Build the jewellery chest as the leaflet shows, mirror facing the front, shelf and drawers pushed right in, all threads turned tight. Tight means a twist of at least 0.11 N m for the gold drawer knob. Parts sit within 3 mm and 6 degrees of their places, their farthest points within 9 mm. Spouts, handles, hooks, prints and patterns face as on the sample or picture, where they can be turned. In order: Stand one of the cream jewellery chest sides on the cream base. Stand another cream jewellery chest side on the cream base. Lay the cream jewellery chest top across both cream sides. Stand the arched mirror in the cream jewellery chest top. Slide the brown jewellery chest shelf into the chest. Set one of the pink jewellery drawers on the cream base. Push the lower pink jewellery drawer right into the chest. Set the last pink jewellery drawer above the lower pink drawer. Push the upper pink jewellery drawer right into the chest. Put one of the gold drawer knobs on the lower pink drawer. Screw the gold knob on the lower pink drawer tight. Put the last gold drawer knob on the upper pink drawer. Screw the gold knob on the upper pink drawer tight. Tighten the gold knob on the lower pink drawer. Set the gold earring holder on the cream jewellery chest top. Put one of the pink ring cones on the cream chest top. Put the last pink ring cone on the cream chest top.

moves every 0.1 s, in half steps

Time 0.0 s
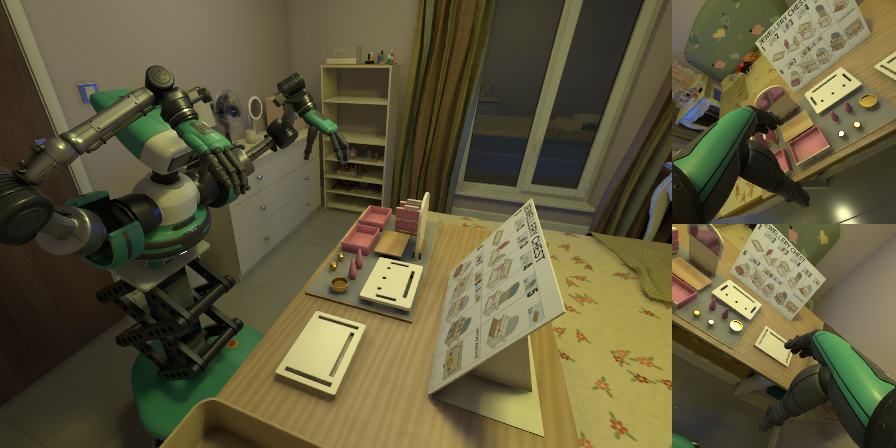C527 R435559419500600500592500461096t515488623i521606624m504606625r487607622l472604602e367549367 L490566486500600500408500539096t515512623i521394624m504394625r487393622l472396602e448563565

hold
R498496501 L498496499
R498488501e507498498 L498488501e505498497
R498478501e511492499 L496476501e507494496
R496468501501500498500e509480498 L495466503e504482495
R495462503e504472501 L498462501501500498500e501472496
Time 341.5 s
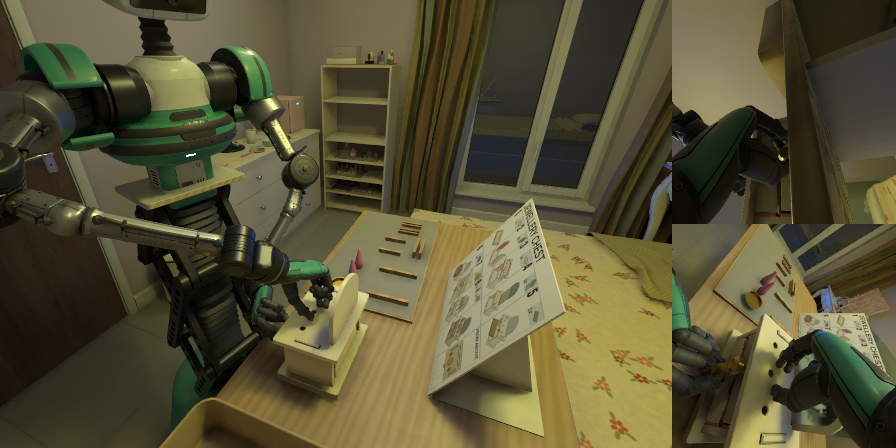C527 R489609374533593486559491580024t514527624i523566625m506566625r490541566l479539559e386533347 L473633381588518457537531588015t515469625i524441626m506437625r490460560l479461555e472575480

hold
Lr500499498l500499498
L502500499502500499500
L502500499505500497500
L503500497509500496500r499499499l500499499
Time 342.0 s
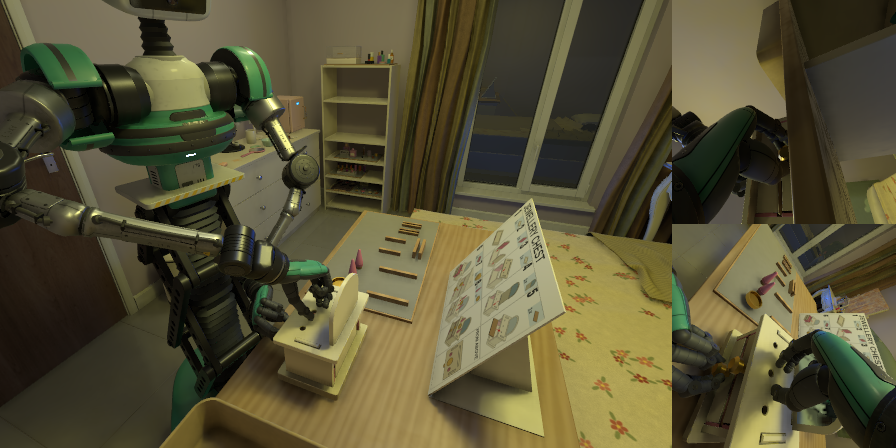C527 R489609374533593486559491580023t514528624i523566625m506566625r490541566l479539559e386533347 L474633381589517457537529588015t515469625i524441626m506437625r490458557l478459552e473575480

L501500496512500495500
L503500497512500495500
L503500497509500496500
L503500497511500497500
L503500497512500495500
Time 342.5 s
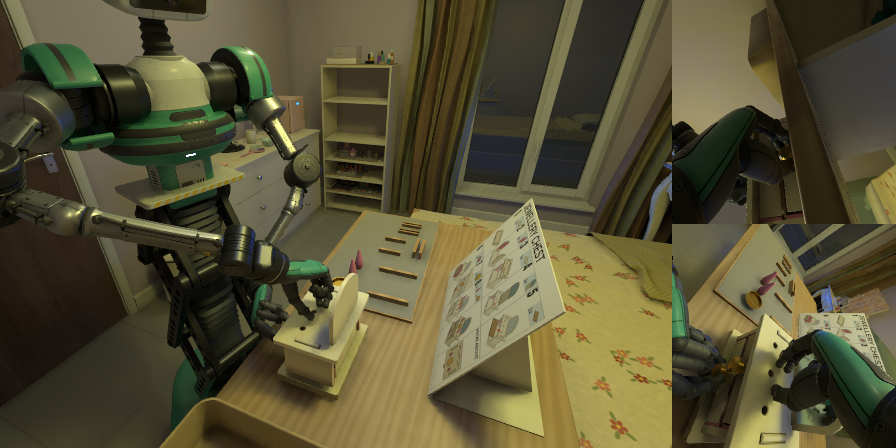C527 R489609374533593486559491580023t514528624i523566625m506566625r490541566l479539559e386533347 L474633381589518459538519591015t517469625i524441626m506438625r490458556l478458551e474574481

L503500497512500495500
L503500497511500497500t501468486m499513493r500499499
L503502497511500497500
L503502497512500495500
L501500496512500495500t499468486m501513494
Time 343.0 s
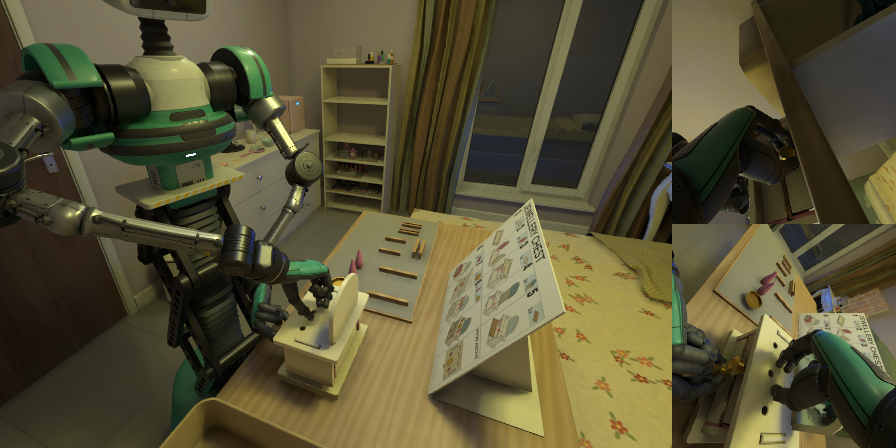C527 R489609374533593486559491580023t514527624i523566625m506566625r490541566l479539559e386533347 L474633381590518460539508592014t519469625i524441626m505439624r490457556l478458551e475574481

L501500496512500495500
Rt506493501 L501502496509500496500
L503502497507500498500t497468486m499512495
L501502496505500497500
L502500499505500497500
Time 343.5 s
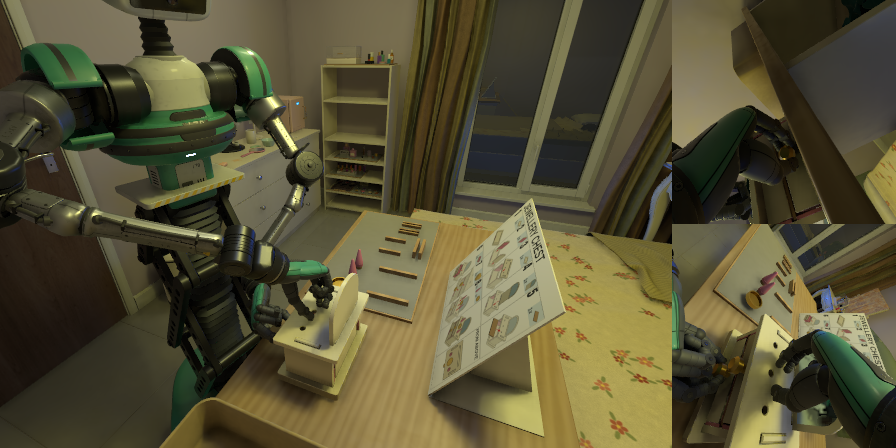C527 R489609374533593486559491580024t514527624i523566625m506566625r490541566l479539559e386533347 L474633381591518462539501592015t518469625i524441626m505438624r490457556l478458551e476573481

L503500497504500499500
L501500496504500499500
Rt506494502 L501502496504500499500
L501502496504500499500t496468486
L501500496504500499500
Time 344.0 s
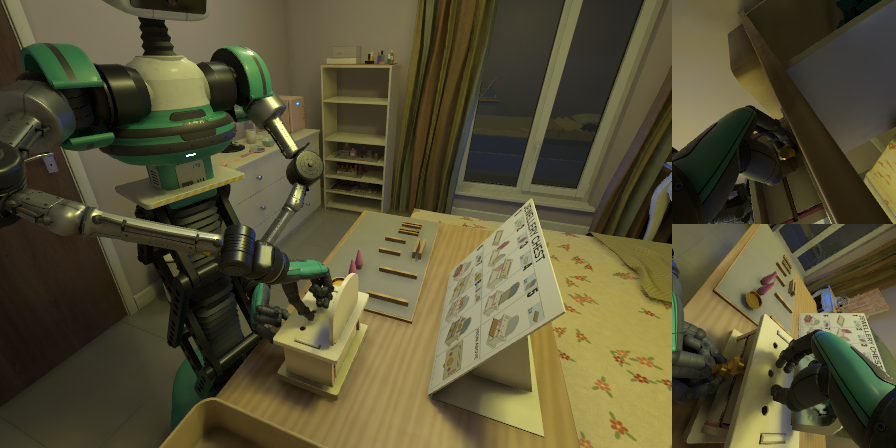C527 R489609374533593486559491580023t514527624i523566625m506566625r490541566l479539559e386533347 L474633381591518462539498592015t518469625i524441626m505438625r490457556l478458551e476573481

L503500497505500497500
L501500496505500497500
L501502496505500497500
L501502496507500498500t495469486
L501500496509500496500
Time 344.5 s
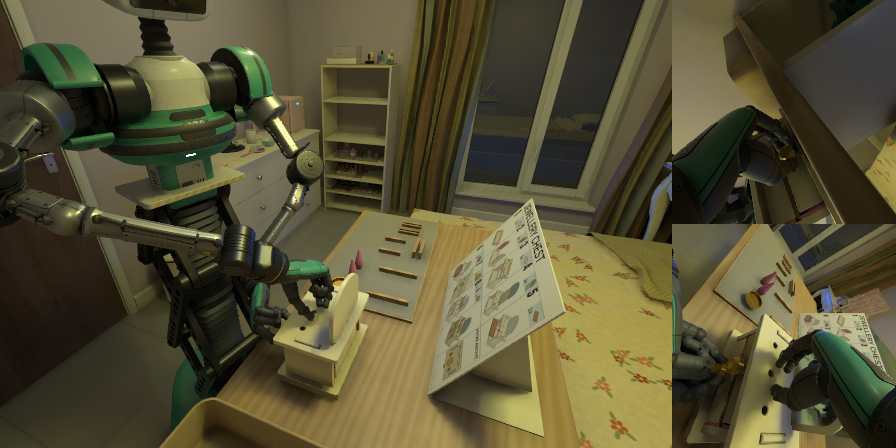C527 R489609374533593486559491580023t514528624i523566625m506566625r490541566l479539559e386533347 L474633381591518463539494592015t517469625i524441626m505438625r490457556l478458551e476573481

L501500496509500496500
L501500496507500498500
L501500498500500500500
Rt506493501
hold
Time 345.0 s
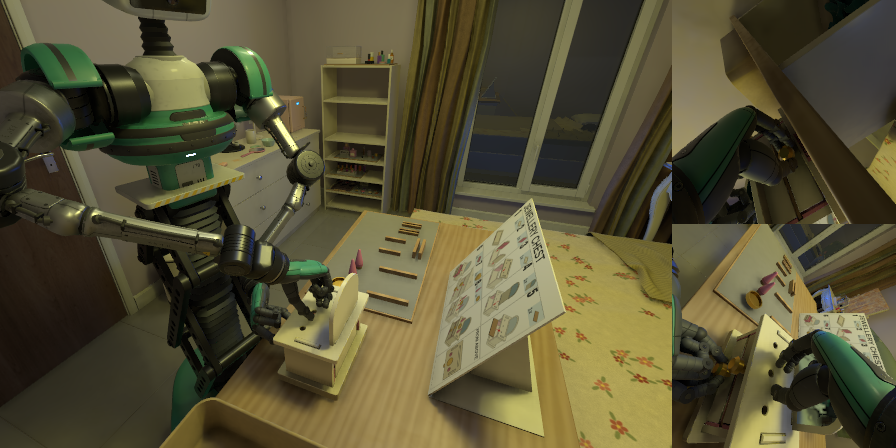C527 R489609374533593486559491580023t514528624i523566625m506566625r490541566l479539559e386533347 L474633381591518463539492592015t516469624i524441626m505438625r490457556l478458551e476573481

hold
Lt495469487i497516494
Lt497473490i498513495m501511495
Lt497488496i499506498m501505498
Lt500501500i500499500m499500500
Lm499499500
Lt499501500i499498500m500498500
Lt499501500i500498500m500498500
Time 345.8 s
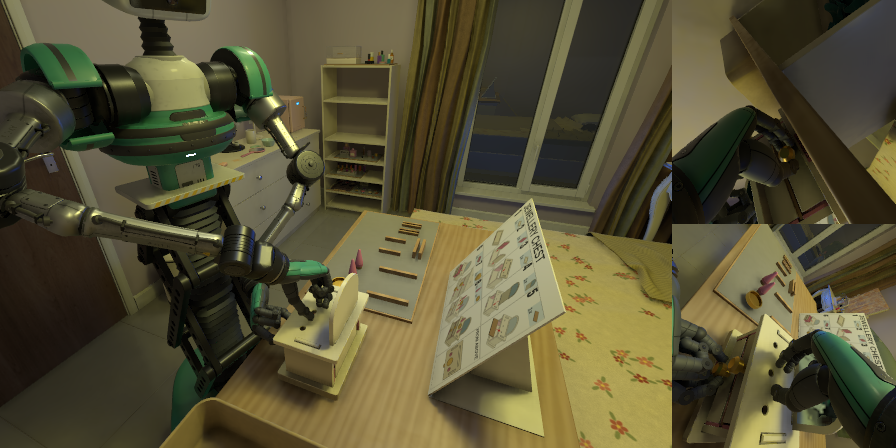C527 R489609374533593486559491580023t514528624i523566625m506566625r490541566l479539559e386533347 L474633381591518463539491592019t517472625i524439626m504436625r490457556l478458551e476573481

Lt499504500i500495500m500495500r500500501
Lt498509499i500488499m501490500r500501502l500500503
Lt499512499i500484499m501485500r500502506l501502505
Lt499515500i500482500m501483501r500501504l500501503
Lt499512500i500485500m501487500r500503504l501502504
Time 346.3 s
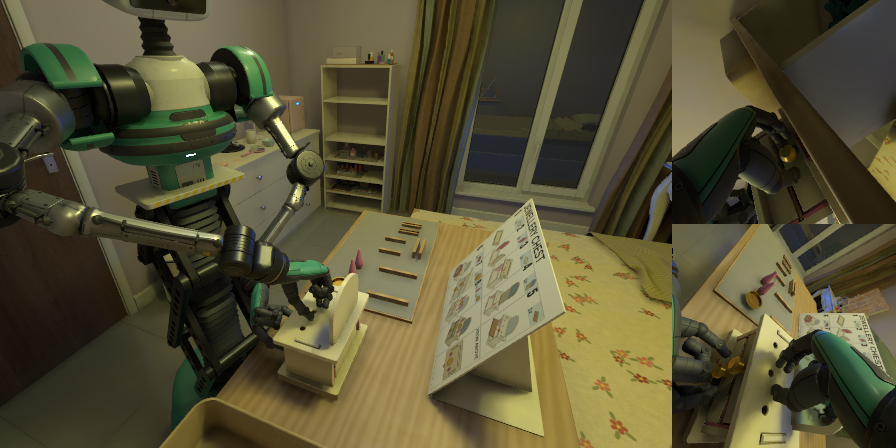C527 R489609374533593486559491580023t514528624i523566625m506566625r490541566l479539559e386533347 L474632381591518463539491592049t515485624i523422625m505420625r490459560l478460555e476573481

Li500488500m501494500r500502504l501501504
Lt500503500i501492500l501501503
Li501494500l500500502
Lr500499501
Li501497499r500499501
Li502498499r500499501
Rt506494502 L496502499i502499500r500500501
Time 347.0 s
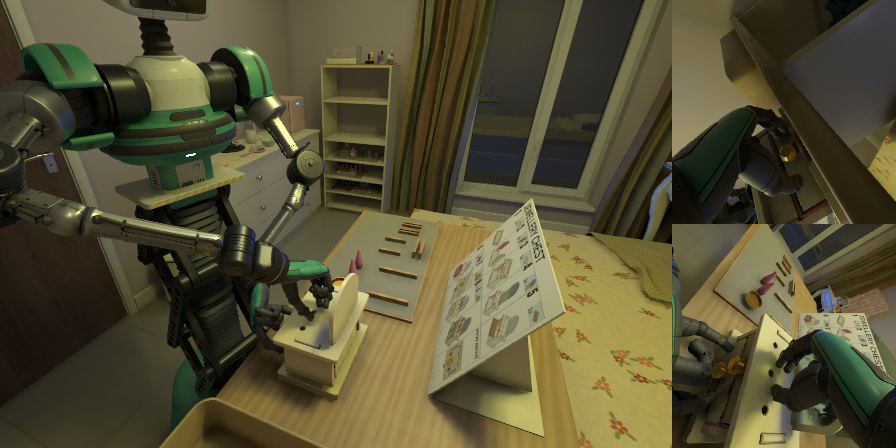C527 R489609374533593486559491580023t514527624i523566625m506566625r490541566l479539559e386533347 L474632381591518463538491592065t515492624i523411625m506414625r490460565l478461559e476573481

L491502504i502500500r500500501
L479502507
L475502510i501501500
L475500508i499502500
L481500507
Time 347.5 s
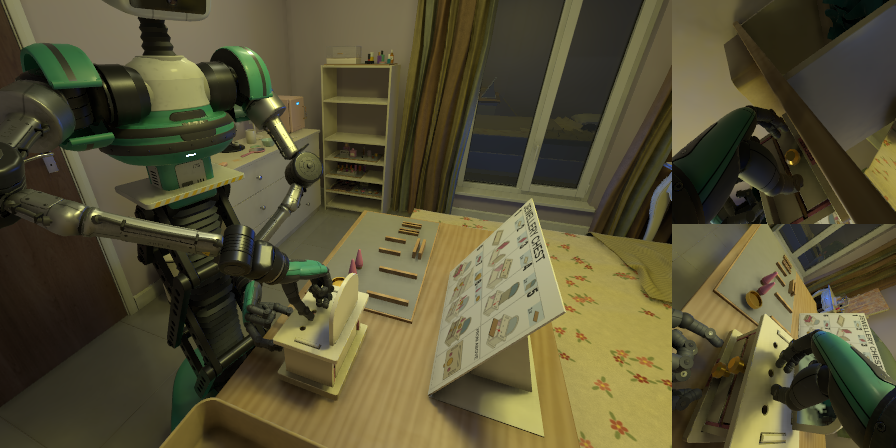C527 R489609374533593486559491580023t514528625i523566625m506566625r490541566l479539559e386533347 L469633383591518463539491592064t515492624i524413625m506414625r490460566l478461559e475574482

Rt506493501 Li499502500
L498500499
hold
hold
R496510499 L503498505500498506500
R494502498 L503492511499494510500
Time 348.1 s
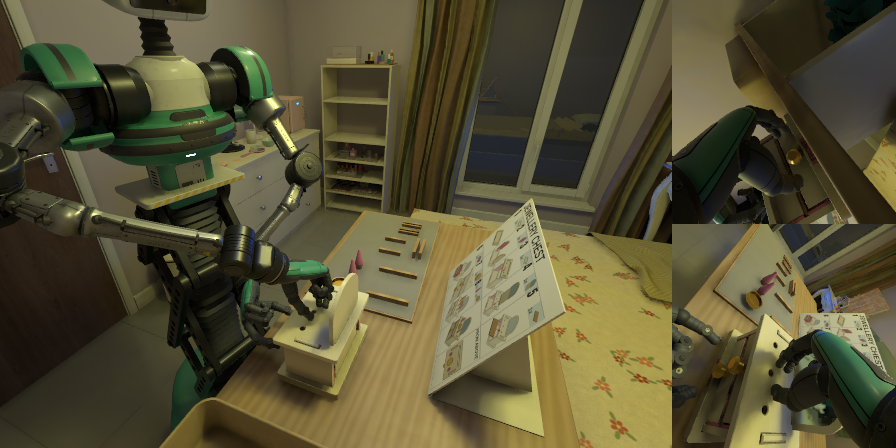C527 R489609374533593486559491580024t515527624i523566625m506566625r490541566l479539559e386533347 L468632384591520464538492592063t515492624i524414625m506414625r490460566l478461559e475574482

R491486494 L506486522499488518500
R485470486 L508480533499484527500
R469458469t500499500 L507476541498482531500
R449460451t496504499 L507474543497482532500e523490537
R436466433t495505499 L507474543497480532500
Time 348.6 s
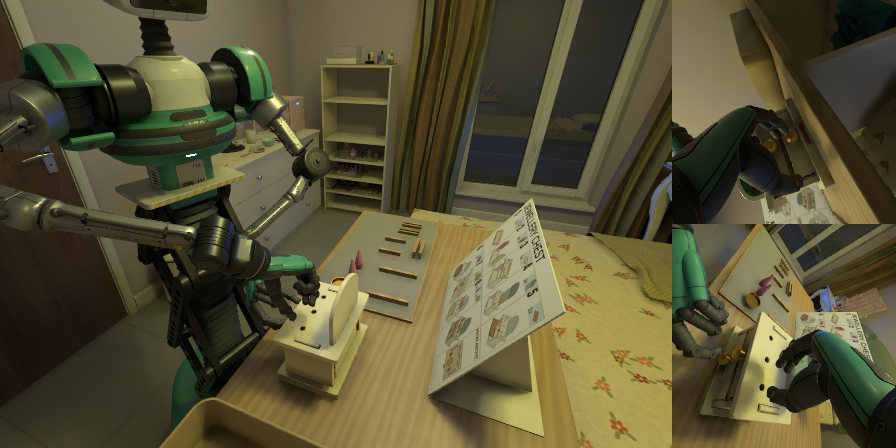C527 R481601366533594487559491580027t517524625i523566625m506566625r490541566l479539559e377530344 L470627394588542476525501597063t515492624i524414625m506414625r490460566l478461559e480573491

R428474422499498498500e422484491 L510474540497480532500
R426480415497496497500 L512478541499480533500
R428482414497494495500t500501500 L518478540499480533500
R430486415497494495500 L524480540499480533500
R437488420495494495500 L529482539497480532500
